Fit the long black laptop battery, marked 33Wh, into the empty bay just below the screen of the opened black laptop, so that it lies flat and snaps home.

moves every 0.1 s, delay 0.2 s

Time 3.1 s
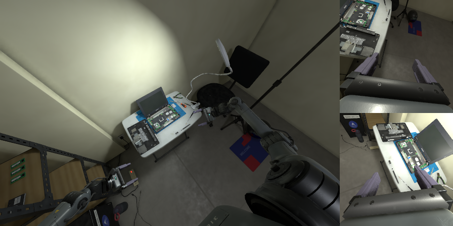C559 R549698352430571503469465588094e614628281 L438706261564565541558494419094e385603181

hold
B503498496
B512492484
B523484469
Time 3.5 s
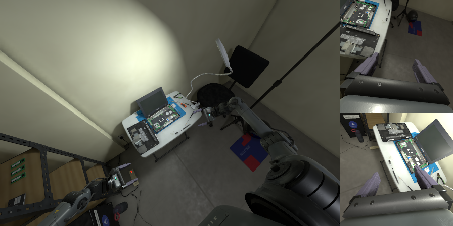C559 R549698351430571503469465588094e615628281 L438706261564565541558494419094e385603181

B532476455
B540470445
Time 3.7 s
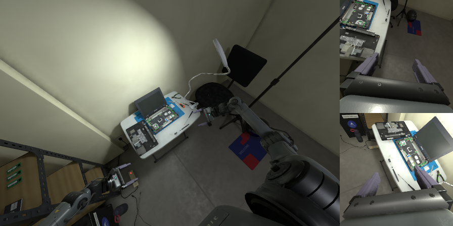C559 R549698351430571504469465588094e613628281 L438706261564565541559494419094e385603176

B545466437
B547464433
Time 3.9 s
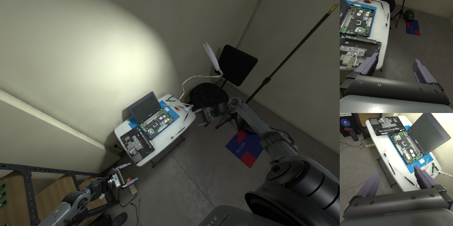C559 R549698351430571503469465588094e615628281 L438705261564565541558494419094e385603181

B547464434
B545466438
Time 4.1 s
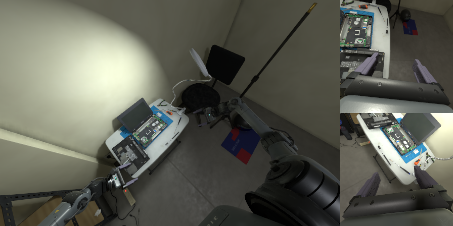C559 R549698352430571504469465588094e615628281 L438705261564565541558494419094e385603181

B539471446
B531477456
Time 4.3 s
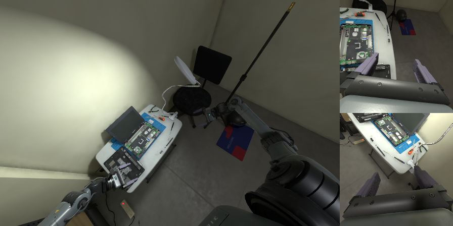C559 R549698352430571504469465588094e613628280 L438705262564565541558494419094e385603175

B521484469
B511492484
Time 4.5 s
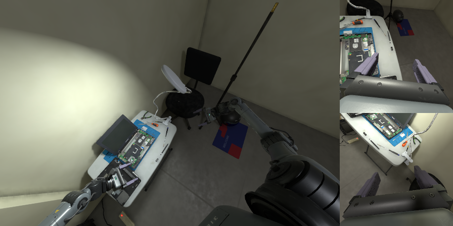C559 R549698352430571504469465588094e614628281 L439705262564565541558494419094e385603181

hold
hold
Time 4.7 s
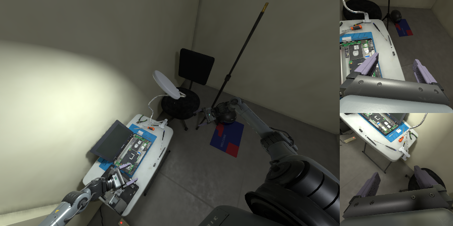C559 R549698352430571504469465588094e614628281 L439706262564565541558494419094e384603181

hold
hold
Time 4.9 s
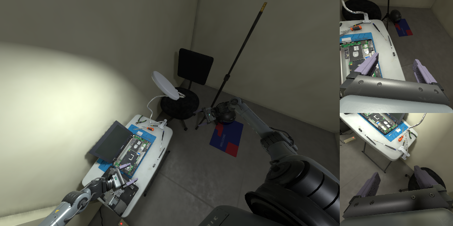C559 R549698351430571503469465588094e614628281 L438706261564565541558494419094e385603181

hold
hold
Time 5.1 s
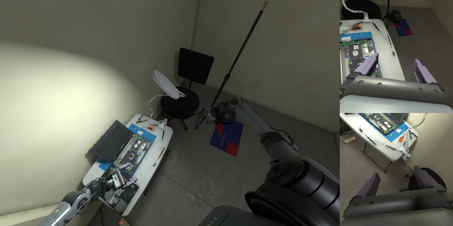C559 R549698352430571503469465588094e614628281 L438706261564565541558494419094e385603181

L500500500500499500460
L498500499498496501500
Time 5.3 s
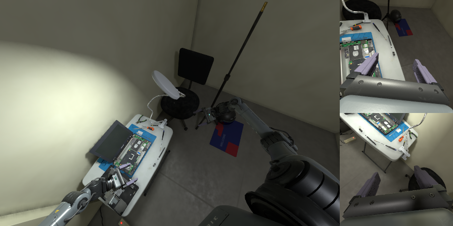C559 R549698352430571503469465588094e614628281 L438706261564565541559494419094e385603181

L496499498495491502500
L495499498493487503500
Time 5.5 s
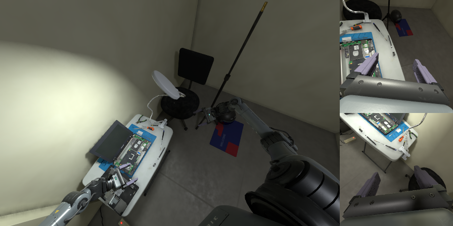C559 R549698352430571503469465588094e614628281 L438706261562566542561493421094e384603180

L494499497492485504500
L493499497492484504500
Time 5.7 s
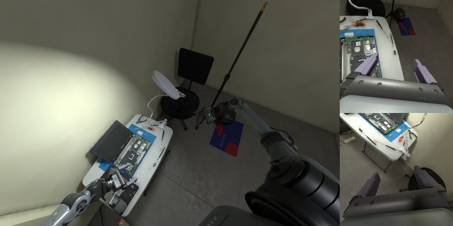C559 R549698352430571503469465588094e614628281 L437705260555571545571490430073e384602178

L493499497492484504500
L493499497493483504500
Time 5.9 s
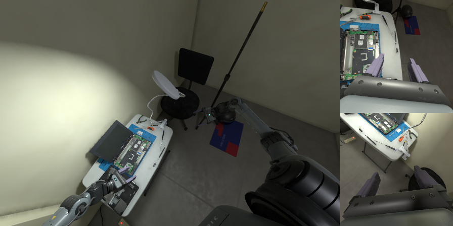C559 R549698352430571503469465588094e614628281 L435705259547575546579488440054e383601175

L493498497494483504500
L493499496494482503500
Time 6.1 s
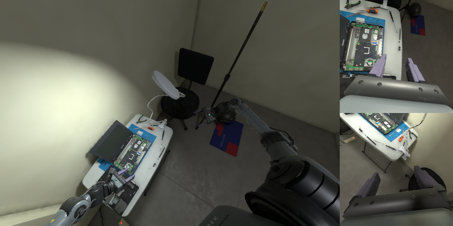C559 R549698352430571503469465588094e614628281 L433705259538579548587488452054e383601173

L493499496495482503500
L493499496496482504500
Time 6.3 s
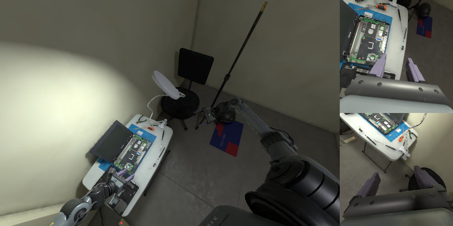C559 R549698352430571503469465588094e614628281 L432705258529582549593488465054e383601171

L493498496496482504500
L493498496496482503500
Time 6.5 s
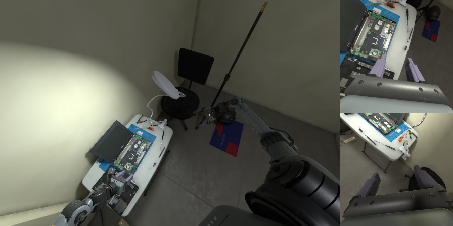C559 R549698352430571503469465588094e614628281 L431704257522584550596490475054e383601170

L493498496497482503500
L493498497499482504500e501502501
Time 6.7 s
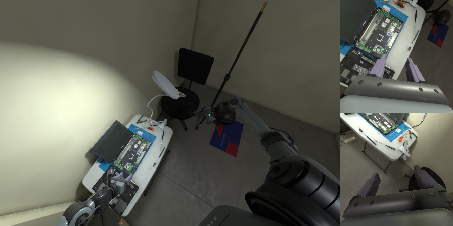C559 R549698352430571503469465588094e614628281 L429704256513586550599491489054e383602169

L493498496499482504500
L493498496499481503500
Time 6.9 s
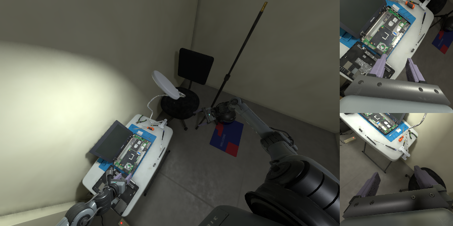C559 R549698351430571503469465588094e614628281 L427703255501587550600495506054e384602169

L493497496500481503500
L493497496501482504500
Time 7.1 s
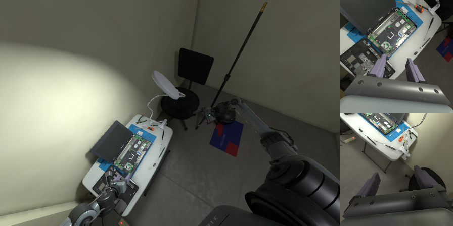C559 R549699352430571503469465588094e614628281 L426703255494587549598496518054e384604169

L492497496502482504500
L492498496502482504500
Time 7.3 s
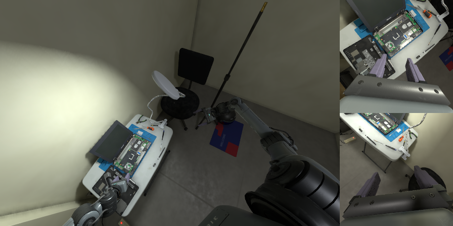C559 R549698352430571503469465588094e614628281 L424702253483586548594500534054e385605169

L493497495502482504500
L494497495504482504500
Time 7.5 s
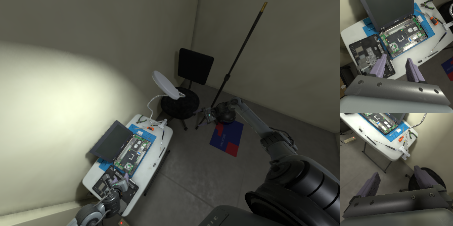C559 R549698352430571503469465588094e614628281 L422702252474585546588502547054e386607169

L493497495505482504500
L493497495505482504500
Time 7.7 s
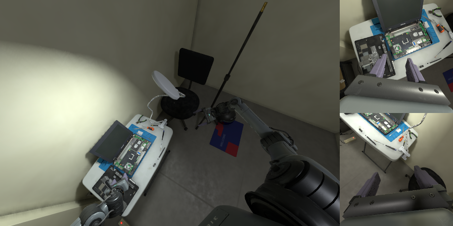C559 R549698352430571503469465588094e614628281 L421701252467583545583502556054e387609170

L493496496505482505500
L493497496505484505500
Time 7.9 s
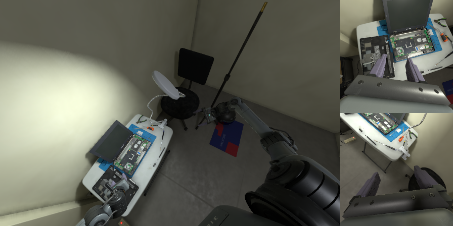C559 R549698352430571503469465588094e614628281 L419700250456579542571502570054e387611171

L494497496505485504500
L495497497504489503500
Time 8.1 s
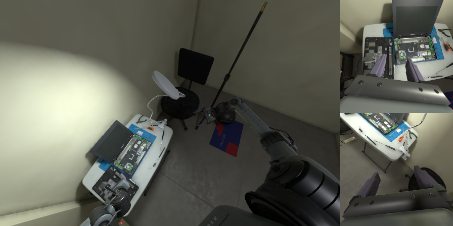C559 R549698352430571503469465588094e614628281 L417699249448576540562501578054e388612174

L498499498502493502500
hold
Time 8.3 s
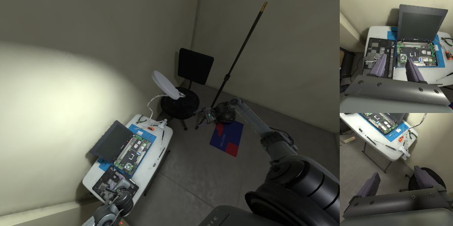C559 R549698352430571503469465588094e614628281 L417699249444574538556500583054e388612177

L500500500
hold
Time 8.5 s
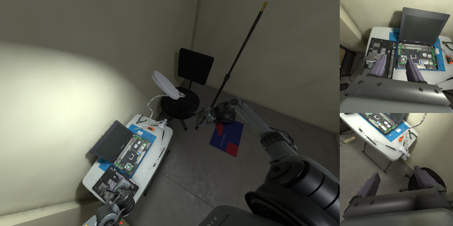C559 R549698352430571503469465588094e614628281 L417699249443574537555500584054e389613177

hold
R500501500 L500501500
R500505500e500506500 L500505500e499504502
R500511500e500513500 L500511500e499510502
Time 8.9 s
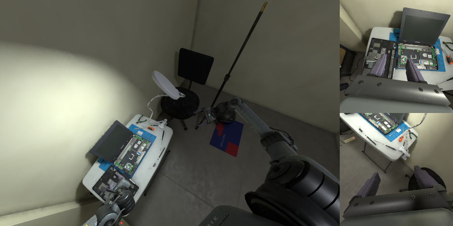C559 R549699352430571503469465588094e614628281 L416699249443574537555501584054e389613178

R500517500e501517500 L500516500e499517501
R500521500e500520500 L500521500e500520501
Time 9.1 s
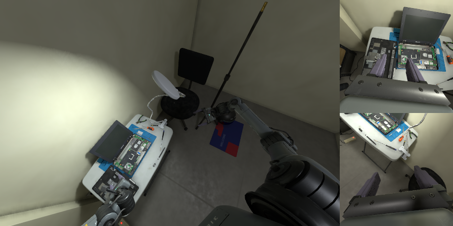C559 R549699352430571503469465588094e614628281 L416699249443573537555500584054e388612178

R500525500e498522501 L500526499500500500500e501521503
R500525500e498522501 L500525499e501522501
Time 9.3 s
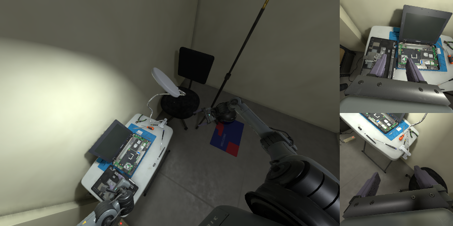C559 R549699352430571503469465588094e614628281 L416699249443573537555500584054e388612179

R500522500e500521500 L500521500e501522499
R500520499e501520500 L500520499e500521499
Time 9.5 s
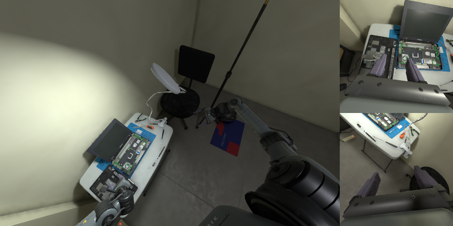C559 R549700352430571503469465588094e614629281 L416700249443573537555500584054e389613179

R500520500e501520500 L500520500e500520501
R500520500e500520500 L500520500e500520501
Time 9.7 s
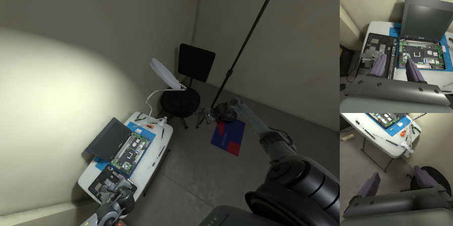C559 R549700352430571503469465588094e614629281 L416700249443573537555500584054e389613179

R500519500e500520500 L500519500e500520501
R500519500e500520500 L500519500e500519500
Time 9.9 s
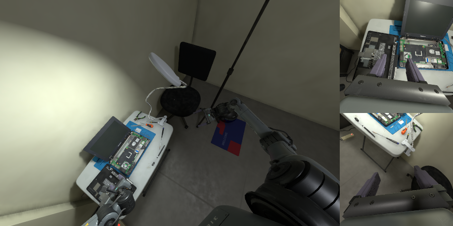C559 R549700352430571503469465588094e614628281 L416700249443573537555500584054e389612179

R500520500e500520500 L500520500e500519501
R500520500e500520500 L500519501e500520501
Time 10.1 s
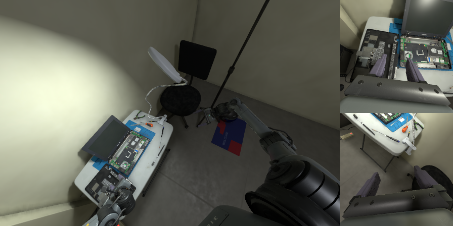C559 R549700352430571503469465588094e614629281 L417700248443573537555500584054e389613179

R500519500e500520500 L500519500e500520500
R500519500e500520500 L500519500e500520500
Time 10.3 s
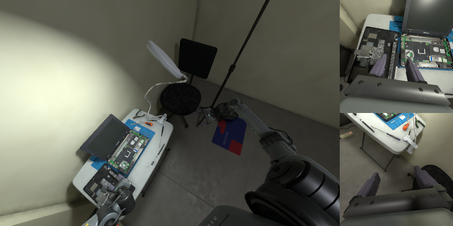C559 R549700352430571503469465588094e614628281 L416700249443573537555500584054e389612179

R500519500e500520500 L500520500e500520500
R500519500e501519500 L500519500e500520500
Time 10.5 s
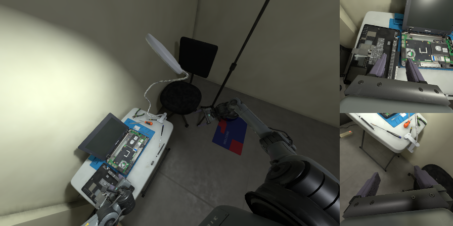C559 R549700352430571503469465588094e614629281 L416700249443573537555500584054e389613179

R500519500e501519500 L500518500e500520500
R500516500e501519500 L500516499e499519498
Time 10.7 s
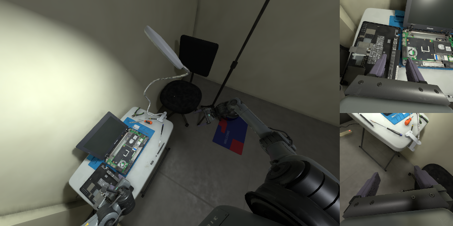C559 R549700352430571503469465588094e614629281 L416700249443573537555500584054e389613179

R500512500e502517499 L500512500e499517497
Re502509499
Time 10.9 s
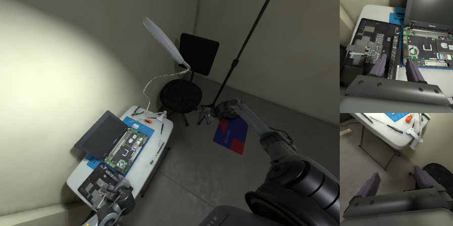C559 R549700352430571503469465588094e614629281 L416700249443573537555500584054e389613179

L500501500
hold
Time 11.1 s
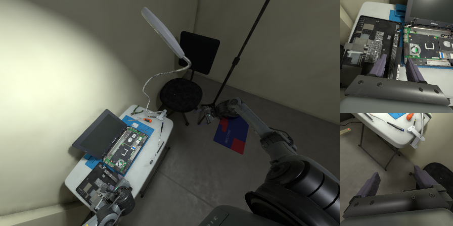C559 R549698351430571503469465588094e615628281 L416698249443573537555500584054e388612178

L500501501
hold
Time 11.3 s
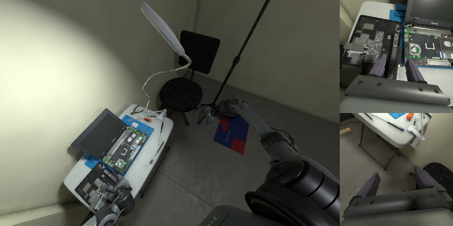C559 R549698352430571503469465588094e615628281 L416698249443573537555500584054e388612178

R500501500 L500501500
L495505503
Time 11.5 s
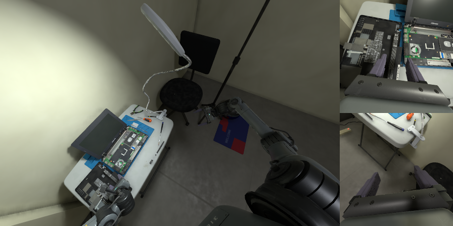C559 R549698352430571503469465588094e615628281 L416698249443573537555500584054e388612178

L488512507500499500500
L484516509
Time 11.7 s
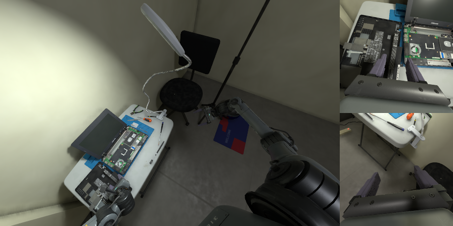C559 R549698352430571503469465588094e614628281 L416699249443573537555500584054e389612178

L485517509
L489515508501500501500e502501509
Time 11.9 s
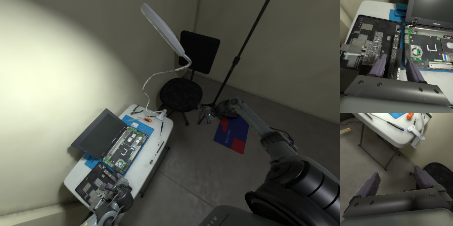C559 R549698352430571503469465588094e614628281 L411704252443573536554500584054e390614177

L494512505e501500511
L497509503500500500500e502502506
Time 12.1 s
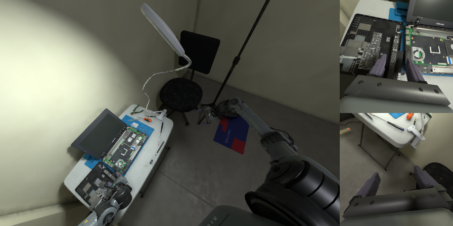C559 R549698352430571503469465588094e614628281 L409707253442573537554500584054e390615178

L499507501
L500504501
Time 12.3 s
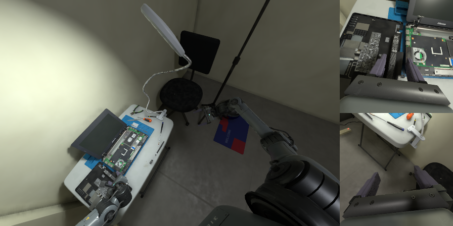C559 R549698352430571504469465588094e614628281 L409709254442573537554500584054e391615180

L500502500
hold
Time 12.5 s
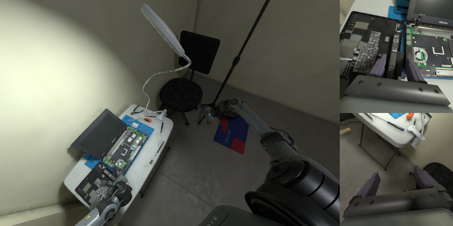C559 R549698352430571503469465588094e614628281 L409710254442573537554500584054e391616180

L500500500500500500476
hold
hold
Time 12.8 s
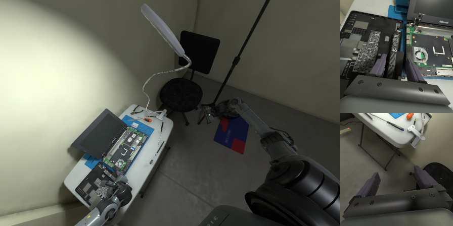C559 R549698352430571503469465588094e614628281 L409710254442573537554500584054e391616180

hold
hold
hold
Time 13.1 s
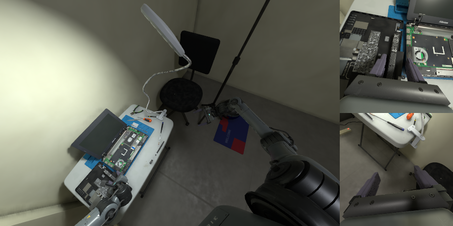C559 R549698352430571503469465588094e614628281 L409710254442573537554500584040e391616180

hold
hold
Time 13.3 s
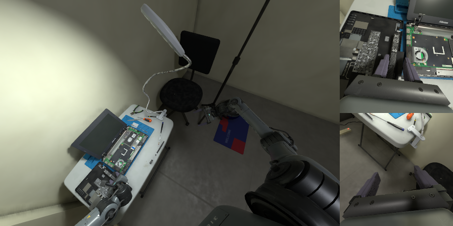C559 R549698352430571503469465588094e614628281 L409710254442573537554500584040e391616180

L500493501500501500500
L500485503500503500500
L498479509500506501500
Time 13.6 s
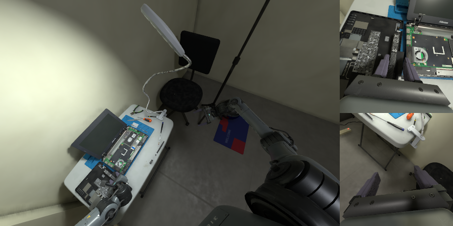C559 R549698352430571503469465588094e614628281 L409709254442573537554500584040e391615180

L498477515500510501500
L498480521500514501500
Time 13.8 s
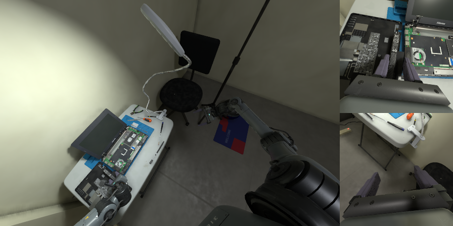C559 R549698352430571503469465588094e614628281 L409704256444573540558501581040e389613179

L498485524500517502500
L498491524499518502500
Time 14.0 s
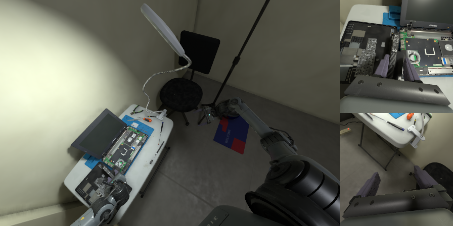C559 R549698352430571503469465588094e614628281 L408700259447572544564501577040e387609179

L498495524499517501500
L499497524500517501500
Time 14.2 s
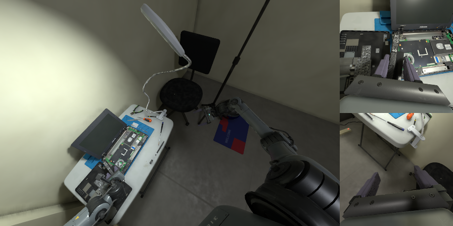C559 R549698352430571503469465588094e614628281 L408697266453572552576503565040e386605181

L499498524500518502500
L499499524500518502500
